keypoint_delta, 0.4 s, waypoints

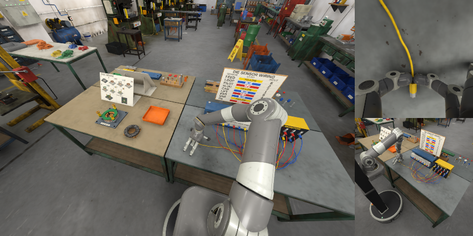R 156 886 517, -1 100 -1, -63 -1 -78, 1, tips 0 -15 156, 30 119 162, 0 9 157, -30 119 162. Base. Camera 889, 0 74 67, 100 0 0

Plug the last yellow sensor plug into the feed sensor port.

R503477503498500498503500506t500507497i500487509m500489495r500488509 B500500500
